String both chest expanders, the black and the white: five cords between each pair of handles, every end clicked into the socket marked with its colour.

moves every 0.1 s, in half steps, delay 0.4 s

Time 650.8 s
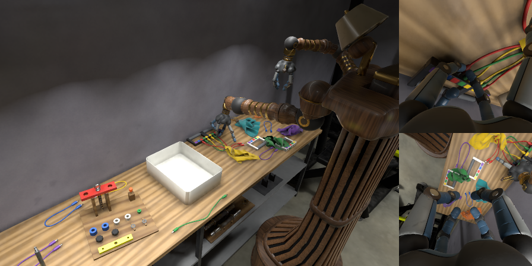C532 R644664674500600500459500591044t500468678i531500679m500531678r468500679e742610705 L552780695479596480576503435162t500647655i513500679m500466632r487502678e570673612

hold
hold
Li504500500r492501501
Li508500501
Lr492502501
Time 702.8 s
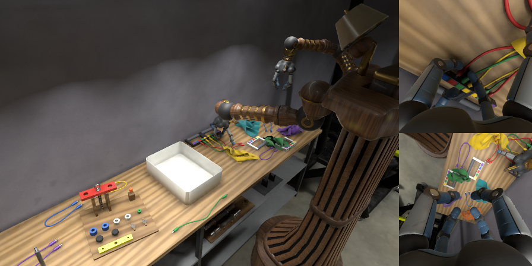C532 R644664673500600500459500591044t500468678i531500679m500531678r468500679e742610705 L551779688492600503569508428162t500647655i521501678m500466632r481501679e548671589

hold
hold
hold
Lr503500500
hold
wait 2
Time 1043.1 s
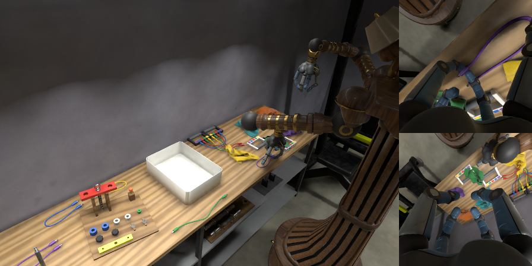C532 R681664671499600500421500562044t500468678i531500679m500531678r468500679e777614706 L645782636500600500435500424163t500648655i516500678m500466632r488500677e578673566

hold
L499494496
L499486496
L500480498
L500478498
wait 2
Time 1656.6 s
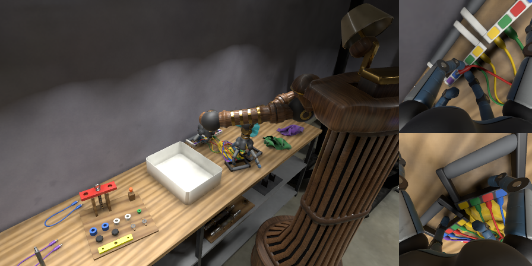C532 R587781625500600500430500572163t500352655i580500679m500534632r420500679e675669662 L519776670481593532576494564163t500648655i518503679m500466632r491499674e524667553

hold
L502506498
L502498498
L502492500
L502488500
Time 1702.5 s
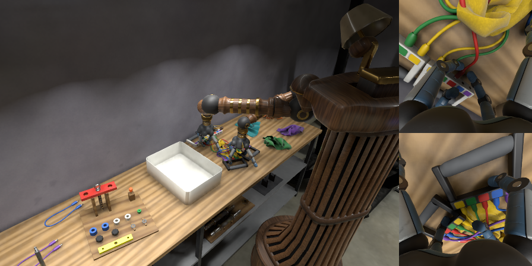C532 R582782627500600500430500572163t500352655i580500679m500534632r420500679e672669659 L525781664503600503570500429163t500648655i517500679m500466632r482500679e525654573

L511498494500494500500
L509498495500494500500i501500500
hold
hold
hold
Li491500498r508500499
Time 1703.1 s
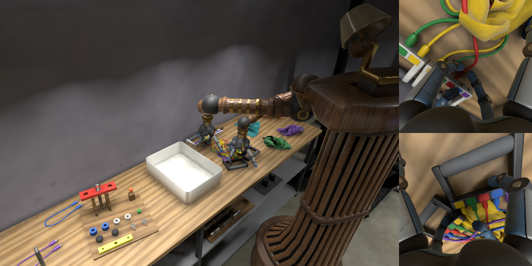C532 R582782627500600500430500572163t500352655i580500679m500534632r420500679e672669659 L527781663503600503573500431163t500648655i516500679m500466632r482500679e525653573

hold
Li491500498r509500498
Li494501498r508500497
hold
hold
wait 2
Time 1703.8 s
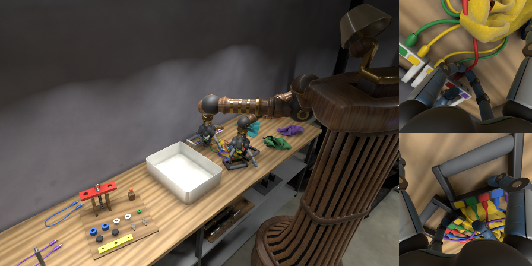C532 R582781627500600500430500572163t500352655i580500679m500534632r420500679e672669659 L527781663503600503574500432163t500648655i511499678m500466632r487500679e525654573

hold
L500498502
L496500503502502502500
L492500503502504500500
L488498502502506500500r508499496
L488500502502508500500r514497493
L492498499i491498495r515495491
Li486495492r516492490
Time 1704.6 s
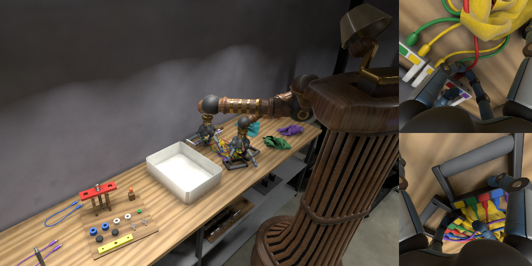C532 R582781627500600500430500572163t500352655i580500679m500534632r420500679e672669659 L526782664503600504573500431163t500648655i511501679m500466632r488501679e525654573

Li484493491r517490489
L496498503i483492490r516488489
L496498503i483491490
Lr516489489
Li483495490r516494489
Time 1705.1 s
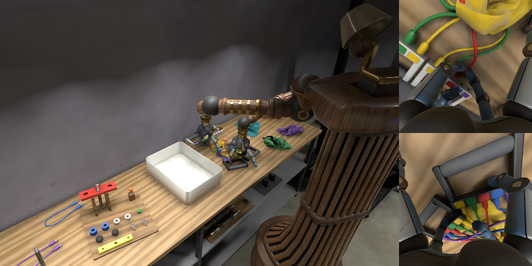C532 R582781627500600500430500572163t500352655i580500679m500534632r420500679e672669659 L525782664504600504570500429163t500648655i512502679m500466632r490502678e525655572

Li483498490r516497490
hold
Li484497490
hold
hold
hold
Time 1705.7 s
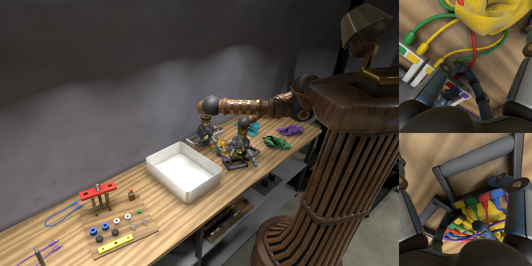C532 R582781627500600500430500572163t500352655i580500679m500535632r420500679e672669659 L525782664504600504570500429163t500648655i511500679m500466632r490500678e525655572

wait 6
L493496507
L490496512
L488496516
L488496518502502502500
L486496516
L484498513
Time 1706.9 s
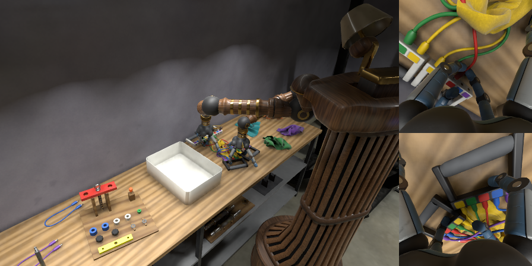C532 R582781627500600500430500572163t500352655i580500679m500535632r420500679e672669659 L524782664504600504570500429163t500648655i512503679m500466632r490503678e525655573

L486498512
hold
hold
hold
L487496510
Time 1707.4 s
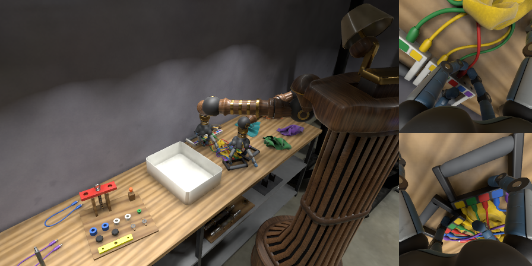C532 R582781627500600500430500572163t500352655i580500679m500535632r420500679e672669659 L523782666505600503570499428163t500648655i512508678m500466632r490509678e525657574

L486496512
L488496514
L488496516e504500516
L486496516
L484498515
hold
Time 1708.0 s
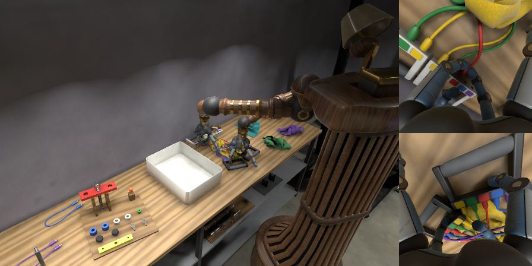C532 R582781627500600500430500572163t500352655i580500679m500535632r420500679e672669659 L522782666505600503570499428163t500648655i512510678m500466632r490509678e526657575

L491498509
hold
hold
L490498512
hold
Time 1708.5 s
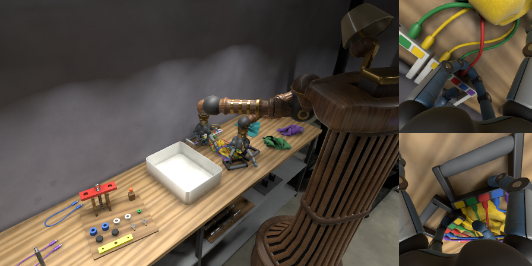C532 R582781627500600500430500572163t500352655i580500679m500534632r420500679e672669659 L521782667505600503569499428163t500648655i512510678m500466632r489509678e526657576

L490498516
L488498518
L488498516
L486500514
hold
L490498514
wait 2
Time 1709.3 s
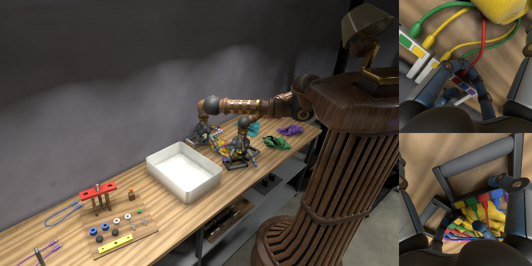C532 R582781627500600500430500572163t500352655i580500679m500534632r420500679e672669659 L521782668505600503569499428163t500648655i512513678m500466632r489511678e526657577

L499498504
L507498495
L512498488
L514496488
L511496492
hold
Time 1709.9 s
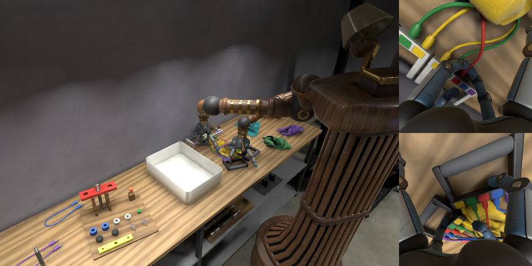C532 R582781627500600500430500572163t500352655i580500679m500534632r420500679e672669659 L522782667505600504569499428163t500648655i512510678m500466632r489508678e526657576

Li483498490r517499489
hold
Li504500500r494500500
Li507500500r492500501
Li508500501r492500501
Li509499502r493499501
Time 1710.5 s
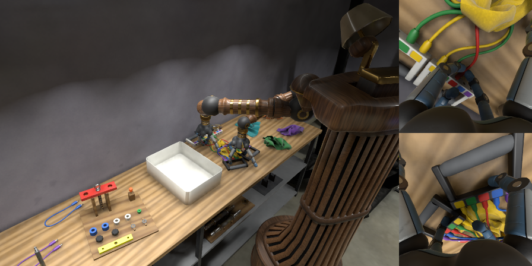C532 R582781627500600500430500572163t500352655i580500679m500534632r420500679e672669659 L524782665504600504570500428163t500648655i512499679m500466632r489498679e525655573

Li507498503r499500500
Li504497503r502500500
Li497497501r504500500
Li492497499
Li492497499
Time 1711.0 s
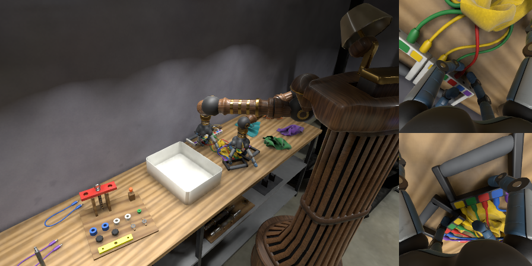C532 R582781627500600500430500572163t500352655i580500679m500534632r420500679e672669659 L524781665504600505570501428163t500648655i517500678m500466632r480498679e525655573

Li491498498
Li493498497
Li496499497
Li505499500r500500499
Li508500501r501500499
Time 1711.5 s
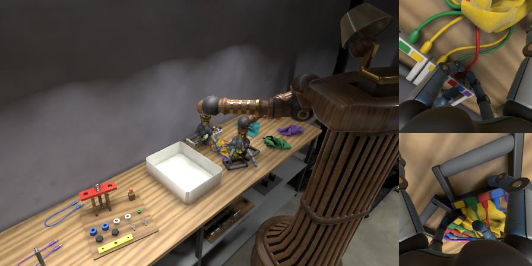C532 R582781627500600500430500572163t500352655i580500679m500534632r420500679e672669659 L524781666504600505569501428163t500648655i513499679m500466632r484498679e525655573

Lr501500498
L505498495i509501502r500500499
L509498493i509500503r499500500
L511498492r499500501e501498504
L509498493i503500503
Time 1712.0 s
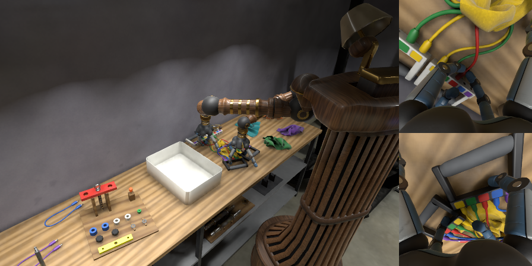C532 R582781627500600500430500572163t500352655i580500679m500534632r420500679e672669659 L524781665504600505570501428163t500648655i513499678m500466632r484498678e525655573

L507498495i495500500
L505498495i495501500
Li495501498r500501500
hold
Lr499502501
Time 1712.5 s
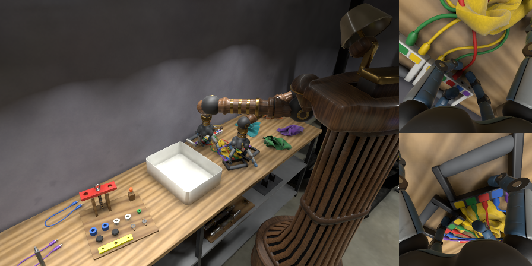C532 R582781627500600500430500572163t500352655i580500679m500534632r420500679e672669659 L525781664504600505570501428163t500648655i521499681m500466632r484498678e525654572

hold
hold
R513496492 L502488498501500506500
R522496483 L502478498502500512500
R529496478 L500472502504498516500
R531496475 L499472504506500515500
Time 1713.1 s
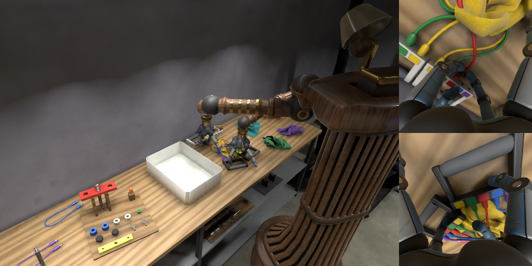C532 R582781627500600500430500572163t500352655i580500679m500534632r420500679e672669659 L525781664504600505570501428163t500648655i515499679m500466632r483500679e525654572

R531496477500502500500 L493476507506500511500
R529498478500502500500e507498507 L490482512503500506500
R529500476e505496505 L488486514503500504500
R529500476i500499500r499499500e507500505 L488484514505502503500
R527496480i499497500r499498500e505498505 L497472508500506502500e503486508
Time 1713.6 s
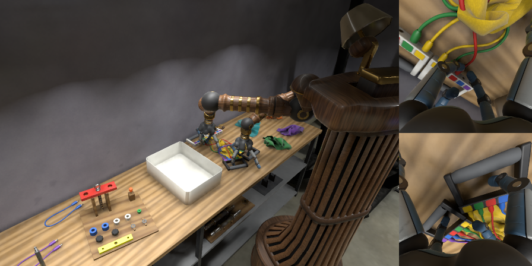C532 R587781623500600500430500572163t500352655i580500679m500534632r420500679e675669662 L524777664494600507569510429163t500648655i515500679m500466632r483500679e524648572

R522490485i499496500e500498502 L505462503496510499500e501480510
R508476497e501488504 L508458501495512495500e501482506
R499460504i500497499 L508458499495512495500
R499438504i500500499 L508456501493512495500
R506422501i501502500r500501500e504456514 L510458501493512495500
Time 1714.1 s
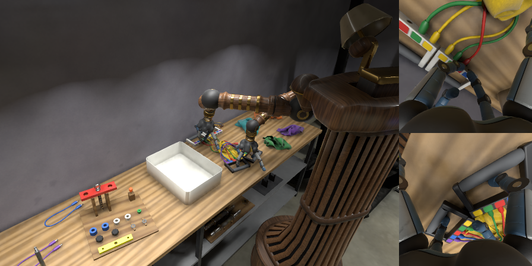C532 R594781617500600500431500572163t500352655i580501679m500534632r420500679e677667665 L521772668490599510568514428163t500648655i515500679m500466632r483500679e524644573

R510414501e506448515 L508466501495510495500
R512410500i501502501e506452513 L506472499495508497500
R514410498e512456514
R518408501e516454516 L504494499
R531406505e521446519
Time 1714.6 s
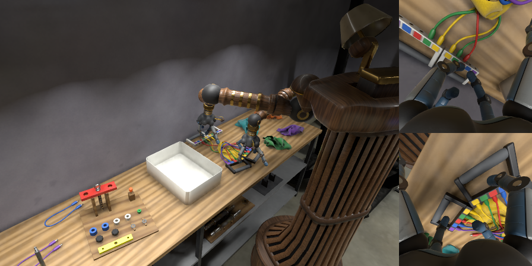C532 R595768617499600500431500572163t500352655i579498678m500535632r420499679e679659668 L523761668496600505559507420163t500648655i515500679m500466632r483500679e524638573

R546406507e534442525
R556404510e545442528 L504498497
R562404511e551444529
R567406512e554446526
R565402515e556444524
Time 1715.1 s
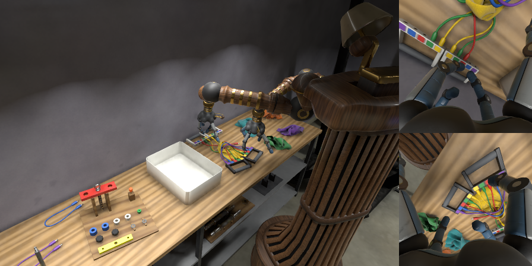C532 R600742618499600500431499572163t500352655i580500679m500535632r420500679e684644674 L524757668497600504556504417163t500648655i515500679m500466632r483500679e524636574

R567406512e558446520
R565404513e561442517
R565406513
R565406515
R568410522
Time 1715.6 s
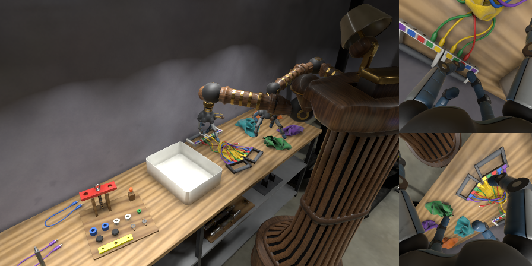C532 R616716622499600500431499572163t500352655i580500679m500535632r420500679e700627682 L524757668497600504556504417163t500648655i515500679m500466632r483500679e524637573

R571416532e580456510
R573426546
R575436558
R575448572
R572458578e602496505
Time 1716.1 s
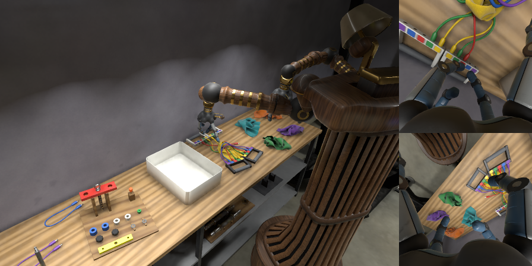C532 R634690627499600500431499572163t500352655i580500679m500535632r420500679e720612686 L524757668497600504556504417163t500648655i515500679m500466632r483500679e524637573

R573464582e599500499
R573466584e596504496
R571466584
R571466584
R573468584
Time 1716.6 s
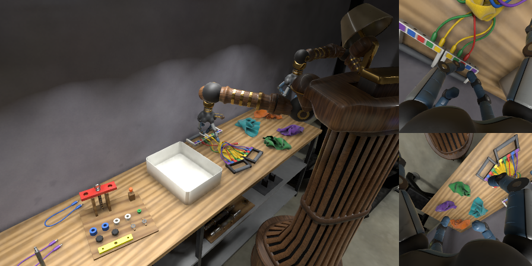C532 R654674644499600500430499572163t500352655i580500679m500535632r420500679e748607689 L524757668497600504556504417163t500648655i515500679m500466632r483500679e524637573

R573468584e576506483
R573466584
R571466584
R566470577
R558474566e540496482
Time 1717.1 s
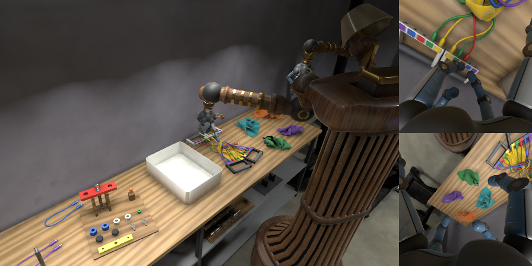C532 R673664667499600499430500572163t500352655i580500679m500535632r420500679e775609687 L524757668497600504556504417163t500648655i515500679m500466632r483500679e524637573

R544482548e529476479
R526488528e517464479
R512494512e506474487
hold
hold
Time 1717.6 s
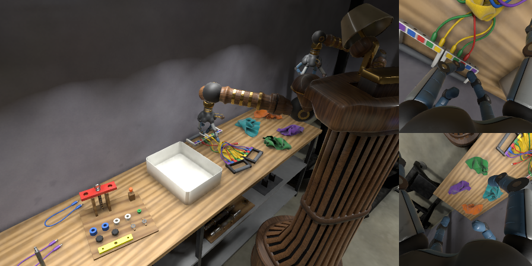C532 R691656689499600499430500572163t500352655i580500679m500535632r420500679e793611681 L524757668497600504556504417163t500648655i515500679m500466632r483500679e524637573

R504500499
hold
hold
hold
hold
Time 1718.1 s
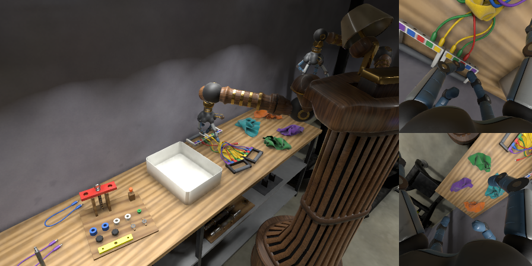C532 R694654693500600500431500572163t500352655i580500679m500535632r420500679e796605678 L524757668497600504556504417163t500648655i515500679m500466632r483500679e524637573

hold
L512500500500508500500
L525502502500520500500
L545504503498538500500e505502521
L561508505498554502500e506504525
L574510507498566502500e506510527
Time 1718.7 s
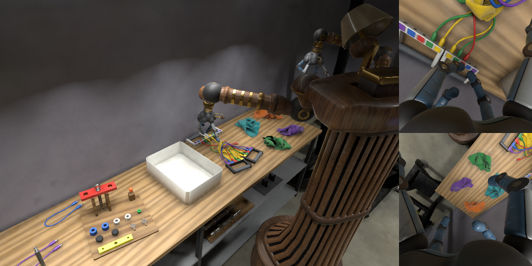C532 R694655693500600500431500572163t500352655i580500679m500535632r420500679e796605678 L524757668497600504556504417163t500648655i515500679m500466632r483500679e524637573

L578512509498570500500e509508535
L580514508498570500500e510510539
Re494504503 L582512510498570500500e512514539
L580510510498570500500e515508544
L580514508498570500500e515516544
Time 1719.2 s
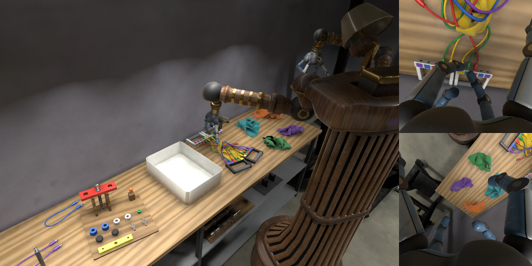C532 R694654693500600500431500572163t500352655i580500679m500535632r420500679e796605678 L539760670498600503511504401163t500648655i515500679m500466632r483500679e525637577

L578508511498572500500e517510546
L580514508498570500500e520514552
L582516508498570500500e522514551
L580510510498570500500e524510555
L576514507498566500500e526512553
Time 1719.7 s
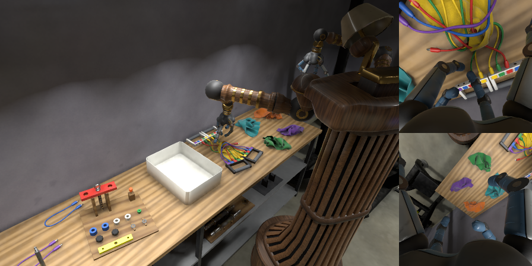C532 R694654693500600500431500572163t500352655i580500679m500535632r420500679e796605678 L561764673500600502445502417163t500648655i515500679m500466632r483500679e528639587

L566508506498558500500
L549506503498542500500
L531504502500526500500
L514502500500512500500
hold
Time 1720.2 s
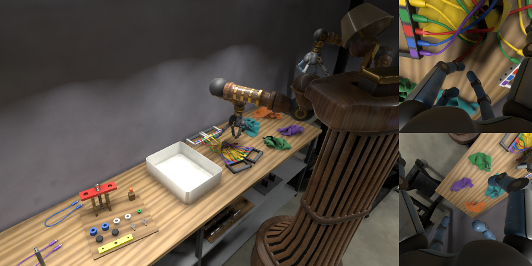C532 R694655693500600500431500572163t500352655i580500679m500535632r420500679e796605678 L584769676500600500404500474163t500648655i515500679m500466632r483500679e535641603

hold
R502498498
hold
hold
hold
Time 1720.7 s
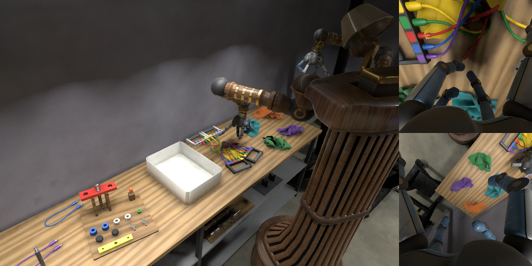C532 R694655693500600500431500572163t500352655i580500679m500535632r420500679e796605678 L588769677500600499401500486163t500648655i515500679m500466632r483500679e537642605

Li505500500r498500500
hold
hold
hold
hold
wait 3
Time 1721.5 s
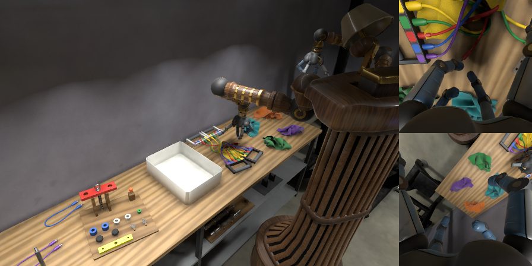C532 R695654693500600500431500572163t500352655i580500679m500535632r420500679e796605678 L588769677500600499401500486163t500648655i519500679m500466632r481500679e536642605

hold
L495508493500498500500
L490520487
L485532482502496500500
L483538480502496500500e494524489
L485538484e500522498
L491534491500498500500
L497524496
L501514496
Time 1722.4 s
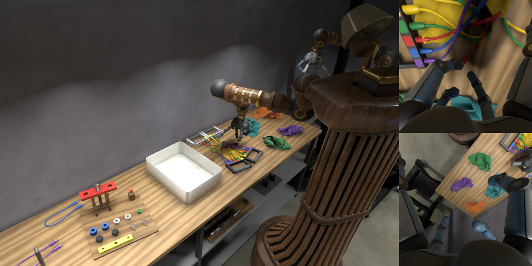C532 R695654693499600500431500572163t500352655i580500679m500535632r420500679e796605678 L585774674500600500401500484163t500648655i520500679m500466632r481500679e535645603

L502504498
Lr498500500
Li500501500r497500500
Li501501501r497499500
Lr497499501
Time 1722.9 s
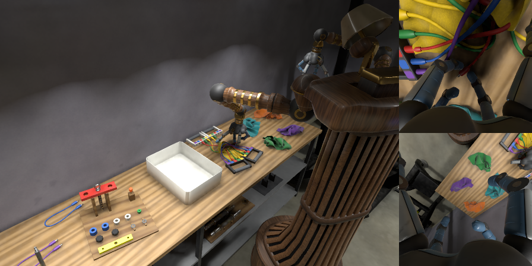C532 R694654693500600500431500572163t500352655i580500679m500535632r420500679e796605678 L583782673501600500402501482163t500648655i520500679m500466632r481500679e535650602

Li502501502
Li504501502r498499502
Li505501503r499499502
hold
Li501500500r501500500
Li492500499r508500499
Li486500493r514500493
Li487500494r512500494
Li493500496r507500496
Li494500497
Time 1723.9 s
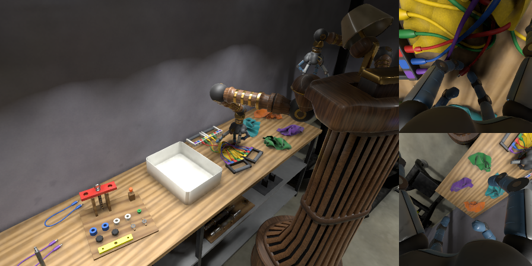C532 R695654693500600500431500572163t500352655i580500679m500535632r420500679e796605678 L583782672500600500402500482163t500648655i519500679m500466632r480500679e535650602

Lr506500497
Li495500497
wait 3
L502492498
L502484498
L500480498
L502480498
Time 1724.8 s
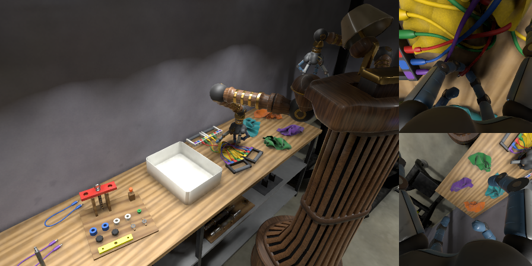C532 R695654693500600500431500572163t500352655i580500679m500535632r420500679e796605678 L583782672500600500402500482163t500648655i515500678m500466632r485500678e535650602

L502486498
hold
hold
hold
hold
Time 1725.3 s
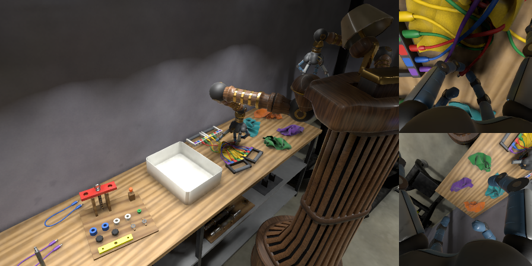C532 R694654693500600500431500572163t500352655i580500679m500535632r420500679e796605678 L583778672500600500402500482163t500648655i515500678m500466632r485500678e535648601

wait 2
L499488504500492500500
L494476511500482502500
L490470516500474502500e503488506
L486470516500468500500e503490506
L485476518502466500500e503494506
L482486517502466500500
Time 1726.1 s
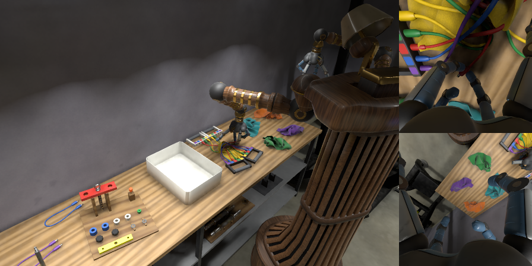C532 R694654693500600500431500572163t500352655i580500679m500535632r420500679e796605678 L583777673501600500402500480163t500648655i515500678m500466632r485500678e534647601

L482490517500466500500
L482494515500466500500
L482496517500466500500
L482496515500466500500e505508509
L482496515502466500500e506502511
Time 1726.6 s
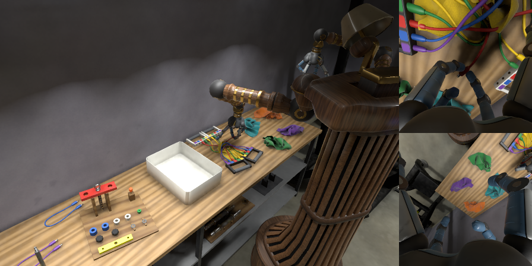C532 R695654693500600500431500572163t500352655i580500679m500535632r420500679e796605678 L578771678500600500412500452163t500648655i515500678m500466632r485500678e534644601

L482496515502466502500e503508506
L480496515500466502500e505512509
L478494515500466500500e505508509
L476498514502466500500e503508504
L473502512502468500500
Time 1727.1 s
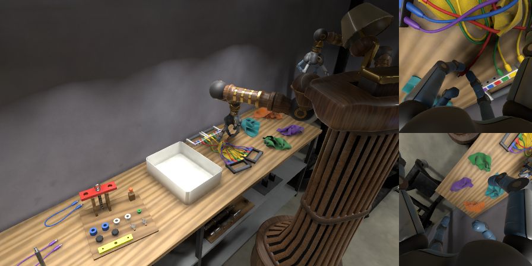C532 R694654693500600500431500572163t500352655i580500679m500535632r420500679e796605678 L573770683500600500433500425163t500648655i515500678m500466632r485500678e534645601

L470500513500470500500
L469500511500470500500
L469500509500470500500
L469500509500472502500
L475500508502476502500e506504511
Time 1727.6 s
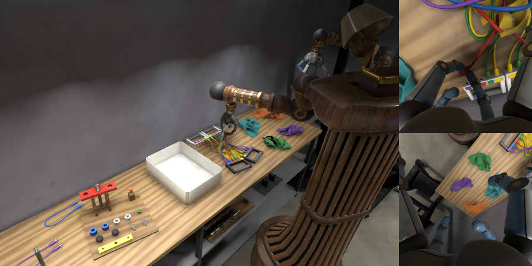C532 R694654693500600500431500572163t500352655i580500679m500535632r420500679e796605678 L566770687500600501461500408163t500648655i515500678m500466632r485500678e535647601

L481500507502480500500
L490498503
L498498498
L502498498500500502500
hold
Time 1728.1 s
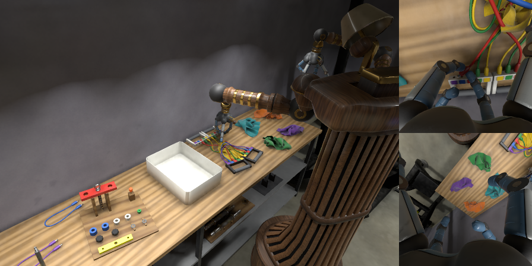C532 R694654693500600500431500572163t500352655i580500679m500535632r420500679e796605678 L557771690500600500488500401163t500648655i515500678m500466632r485500678e535649601

hold
L502498498500500500500
hold
hold
L498498502500502502500
